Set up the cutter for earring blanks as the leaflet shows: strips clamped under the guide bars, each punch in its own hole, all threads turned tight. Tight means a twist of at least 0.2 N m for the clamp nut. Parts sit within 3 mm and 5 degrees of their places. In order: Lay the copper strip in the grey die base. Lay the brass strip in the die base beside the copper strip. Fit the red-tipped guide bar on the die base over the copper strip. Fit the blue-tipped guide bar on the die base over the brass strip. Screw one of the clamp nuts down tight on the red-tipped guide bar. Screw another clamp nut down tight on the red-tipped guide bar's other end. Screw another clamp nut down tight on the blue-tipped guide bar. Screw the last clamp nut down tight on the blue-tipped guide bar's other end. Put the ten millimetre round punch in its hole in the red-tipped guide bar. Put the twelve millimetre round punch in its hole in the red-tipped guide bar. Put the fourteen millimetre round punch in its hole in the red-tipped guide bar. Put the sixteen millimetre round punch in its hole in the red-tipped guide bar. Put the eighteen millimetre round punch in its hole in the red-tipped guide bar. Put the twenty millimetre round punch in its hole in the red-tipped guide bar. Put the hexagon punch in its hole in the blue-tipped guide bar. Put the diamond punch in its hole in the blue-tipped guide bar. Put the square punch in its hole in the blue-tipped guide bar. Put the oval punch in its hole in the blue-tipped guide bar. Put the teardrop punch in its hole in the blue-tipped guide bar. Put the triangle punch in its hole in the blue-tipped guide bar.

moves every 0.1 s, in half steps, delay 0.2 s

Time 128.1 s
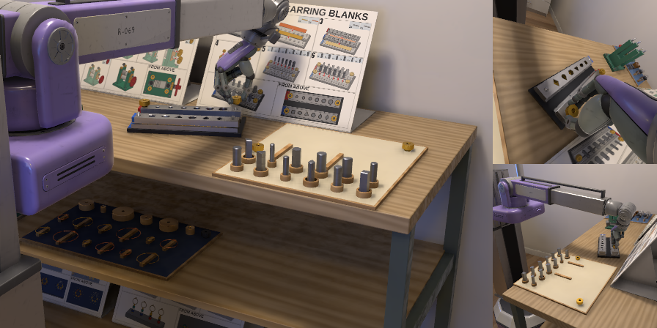C522 R491639712513599502402513482019t515529621i524563623m506564623r492529565l483531557e499584698

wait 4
R500498496
hold
hold
hold
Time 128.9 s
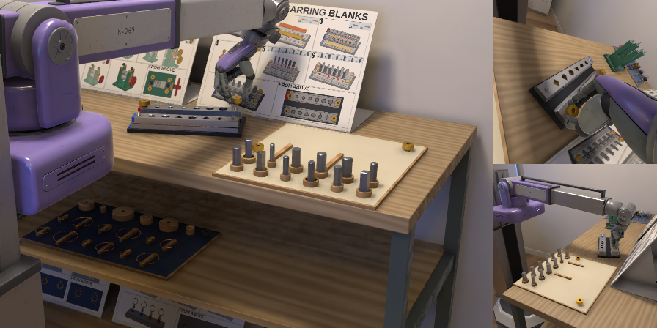C522 R491639712513599502403513482019t515529621i524563623m506564623r492529565l483531557e499584698

R499500498502500499500
R499502498504500500500
R499506496
R500508496503500501500
R501508497
R501506497
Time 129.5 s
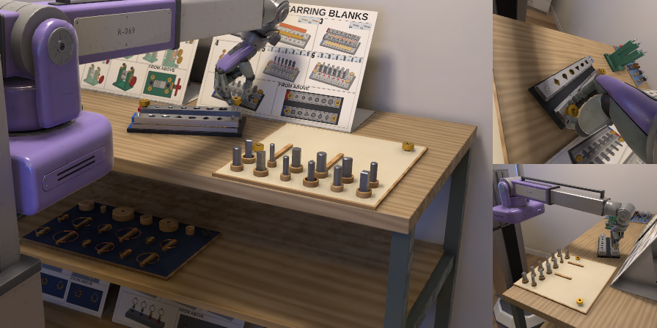C522 R491640712512599504403513482019t515529621i524563623m506564623r492529565l483531557e499584697

R499504498
R499502498
hold
hold
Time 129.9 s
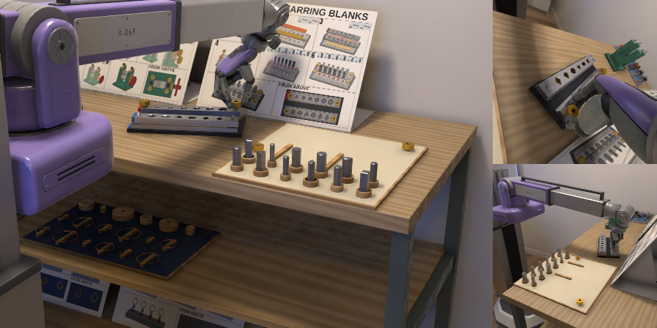C522 R491642712512599505402513482019t515529621i524563623m506564623r492529565l483531557e499586696

R499498498500518500500t502517495i499492498m499490497
R499498498500540500500t503526490i498487496m499486494
R500498500502574499500t504528489i498486496m499485494
R500498500501602497500t504529488i498485496m499484493r500500498
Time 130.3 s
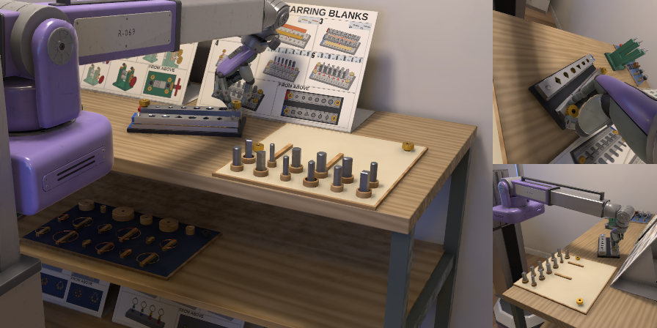C522 R491642712512599504402513486019t514529622i524562623m506564623r492529565l483531557e499586696

R501498502500616500500l501500500
R501498502500622500500
R503498501502624499500
R503498501503622497500t504527488i497488496m501486494
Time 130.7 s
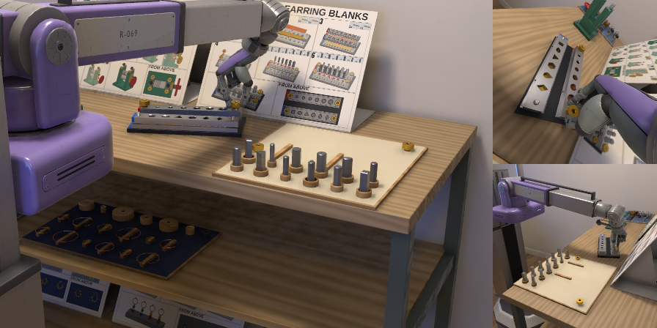C522 R491642712513599495412513546017t514530622i524561623m505563623r492529564l483531557e497586684

R502498499501622497500t504525490i497489497m501487495
R504500499501622497500t503523491i497490497m501488495
R504500499501620497500t504524490i497488496m500486494
R504500499501620497500t504523491
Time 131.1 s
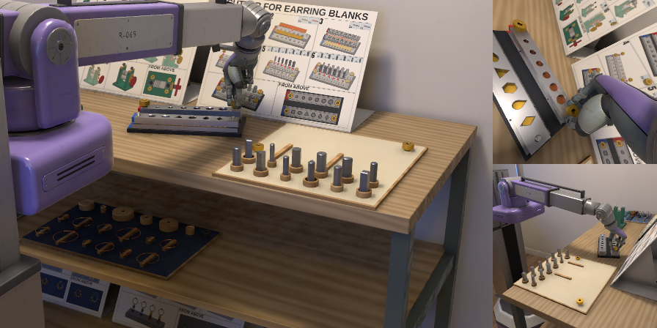C522 R491642712505599487477514596017t514530622i525561623m506563623r492529564l483531556e486586672

R503500497501620497500m499487494
R503500497501620497500t503526489i497486496m498485494
R503498497499622498500t503528487i497485495m499484493
R503498497499624498500i497484495m499484493
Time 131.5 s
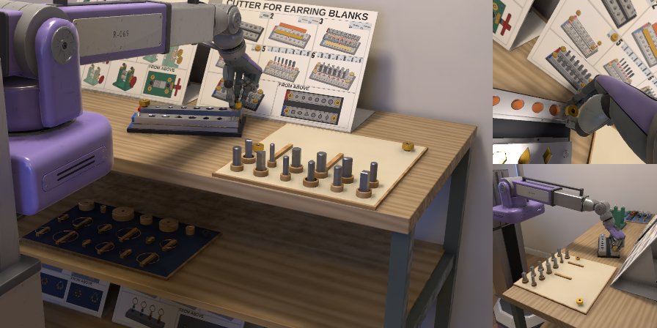C522 R491642713494599488556514581018t515530622i524562622m507563623r492529564l483531556e471586671

R502498495499622498500
R502498495497622499500
R502498495497622499500
R502498495498622501500
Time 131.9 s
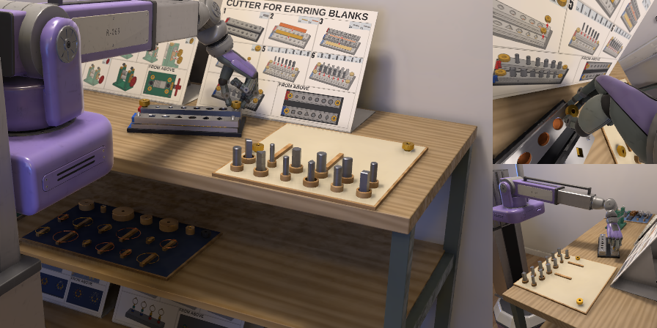C522 R492642712487599497598513512017t515530622i524562623m505563623r492529564l483531556e462586683

R500498494498624501500
R500498494498622501500
R498498494498622501500
R498498494499614503500
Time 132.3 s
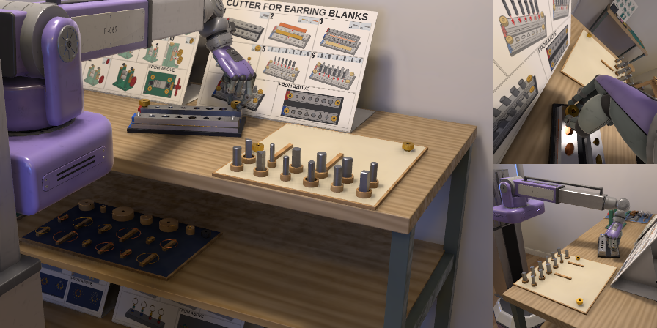C522 R492642712489599508574513434017t515530622i524561622m505563623r492529564l483531556e466586700

R499498496499592503500
R499498496499564503500
R499498498499532503500
R499498498501512502500
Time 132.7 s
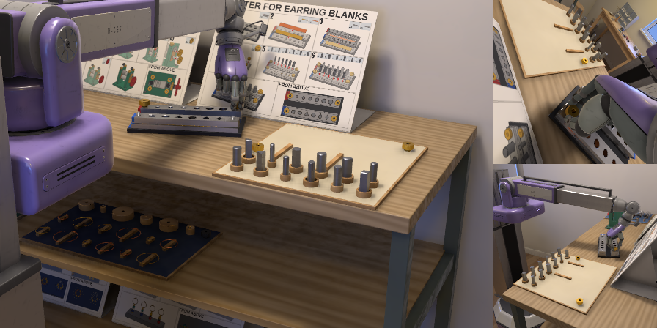C522 R492643712498599513507513401017t515529622i524561622m505563623r492529564l483531556e478586709

hold
hold
R499500498t502522492i498489497m500489496r500500499
R497502499501496502500t501508498i499496499m500496499
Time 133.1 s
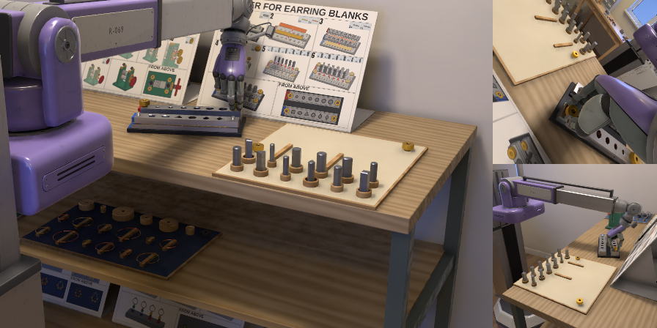C522 R492643712499599513492513401017t515529622i524561622m505563623r492529564l483531556e481586710

R497502499500482500500t500499500i500501500m500501500r499500500l499500500
R497502499500462500500r499500500l499500500
R500502500500430500500t499500500m500501500r500500499l501500500
R500500500500400500500t499500500i500500499m500501500r501500500l501500500
R500498500502384499500t500497500i500502500m500503500
